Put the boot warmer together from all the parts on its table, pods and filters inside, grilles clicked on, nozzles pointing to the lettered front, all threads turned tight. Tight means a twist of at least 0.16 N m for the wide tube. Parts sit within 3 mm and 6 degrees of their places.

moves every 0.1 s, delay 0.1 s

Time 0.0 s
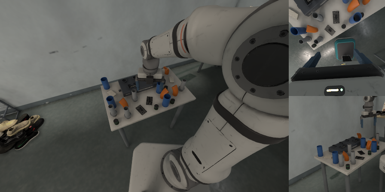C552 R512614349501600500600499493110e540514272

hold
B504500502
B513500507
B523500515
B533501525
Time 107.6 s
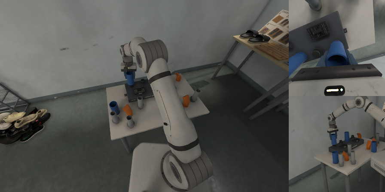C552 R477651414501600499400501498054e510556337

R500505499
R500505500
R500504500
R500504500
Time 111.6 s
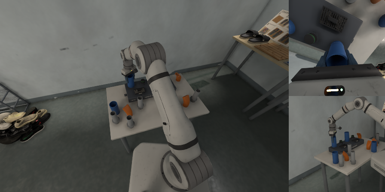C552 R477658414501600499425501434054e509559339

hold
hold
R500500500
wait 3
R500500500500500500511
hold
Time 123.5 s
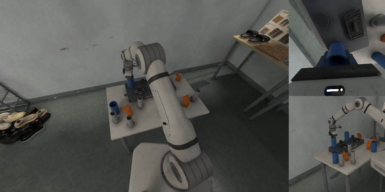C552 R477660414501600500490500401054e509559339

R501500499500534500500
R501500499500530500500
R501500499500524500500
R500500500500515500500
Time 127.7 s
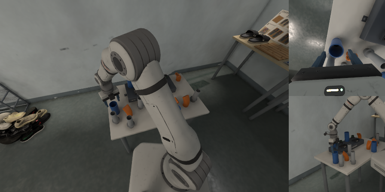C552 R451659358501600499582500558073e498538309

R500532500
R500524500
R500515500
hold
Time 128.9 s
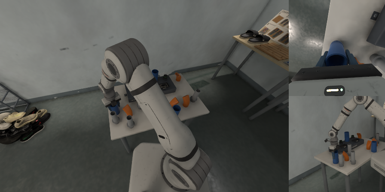C552 R451673358501600499581500558054e492545314

hold
hold
R500496500
R500490500
R500482500
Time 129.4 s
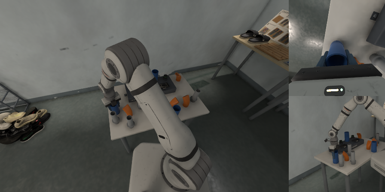C552 R451672358501600499581500558054e493545314

R500476500
R500474500
R500476500
R500482500
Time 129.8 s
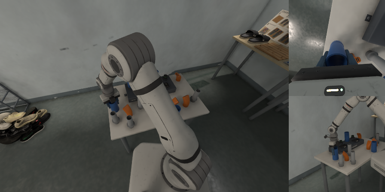C552 R451663358501600499581500558054e496540311

hold
hold
hold
R507481508500486500500
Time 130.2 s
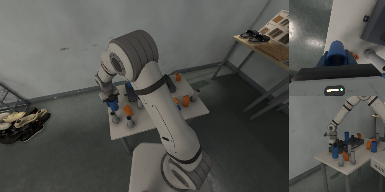C552 R451659358501600499581500558054e497538309

R514462519500472500500
R524455531500463501500
R531461540500459500500
R536465546500457500500
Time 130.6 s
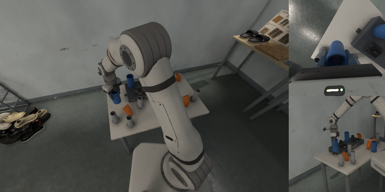C552 R459645367500600499550501587054e504534309

R538468548500456500500
R539471549501456500500
R539474550501456499500
R540477551501456499500
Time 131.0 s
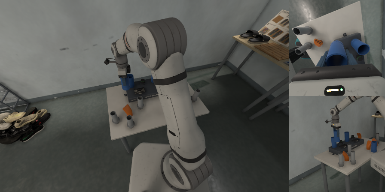C552 R475632388500600499488501599054e513533314

R540481552500456500500
R541491553500457500500
R541505551501457500500
R534527543501457500500
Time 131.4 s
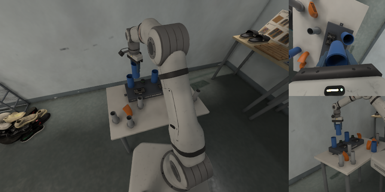C552 R493626410501600499431502572054e520539325

R526543532501458500500
R515549519501463500500
R506543508501471500500
R501525501501483500500
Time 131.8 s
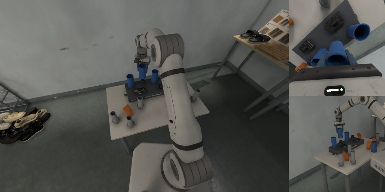C552 R502643421501600499403501523054e523551337

R500509499
hold
hold
hold
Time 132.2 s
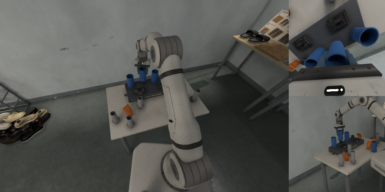C552 R503647422501600500401501514054e523553339

R500501499
R500503499
R500505500
R500506500
R500505499
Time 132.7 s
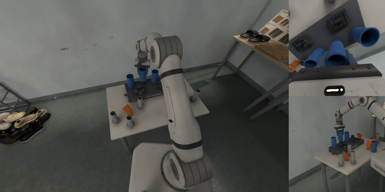C552 R503648422501600500401501514054e523553339

R500505499
R500505500
R500505500
R500504500
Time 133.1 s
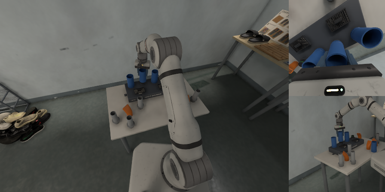C552 R503651422501600500401501514054e523554340

R500504499
R500505500
R500505500
R500504500
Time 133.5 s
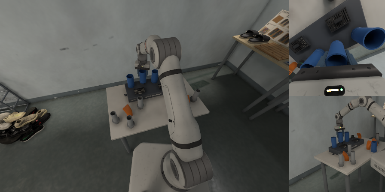C552 R503653421501600500401501514054e522555341

R500504500501501500500
R500504500501509500500
R500503499500517500500
R501503499500521500500
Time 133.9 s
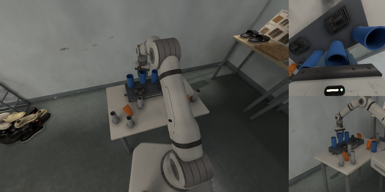C552 R503655422501600501402501519054e522555341

R501503500500521500500
R500503500500521500500
R500502500500521500500
R500503500500521500500
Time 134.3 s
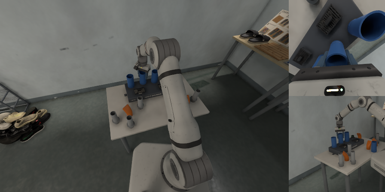C552 R503657421501600500412501548054e522556341

R500503500500522500500
R500502500500527500500
R500501500500534500500
R500501500500543500500
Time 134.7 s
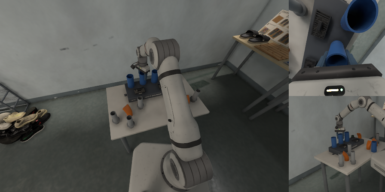C552 R503657421502600500434501576054e522557342

R500501500500551500500
R500501500500554500500
R500501500500555500500
R500502500500555500500
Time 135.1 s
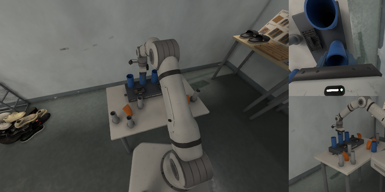C552 R503658421502600499499501600054e522557342

R500502500500555500500
R500502500500555500500
R500502500500556500500
R500502500500556500500
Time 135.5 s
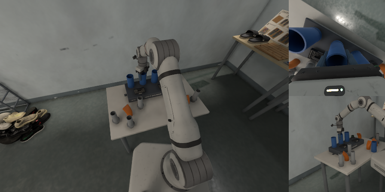C552 R503658421501600499572500569054e522557342

R500502500500555500500
R500502500500555500500
R500502500500555500500
R500502501500555500500
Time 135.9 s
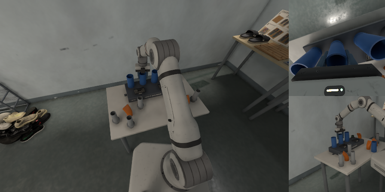C552 R503658421500600499600499495054e522557342

R501502501500555500500
R501502500500555500500
R501502500500555500500
R501502501500555500500
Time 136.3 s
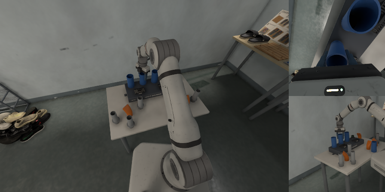C552 R503658421500600499565499424054e523557342

R501502501500555500500
R501502500500555500500
R501502500500555500500
R501502500500556500500
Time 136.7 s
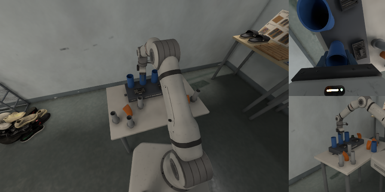C552 R502658421500600500489500401054e523557342

R501502500500554500500
R501502500500547500500
R501502500500538500500
R501502500500522500500
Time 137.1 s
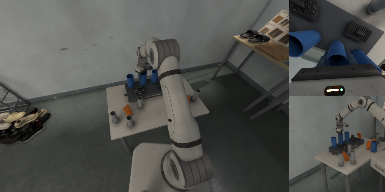C552 R503658421500600500423501436054e522557342

hold
R500502500500501500500
hold
hold
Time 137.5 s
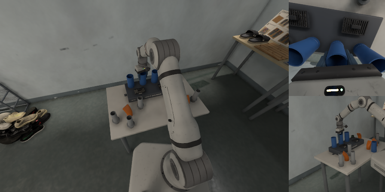C552 R503658421501600500412501453054e522557342

R500500500
hold
hold
hold
R500500500500500500512
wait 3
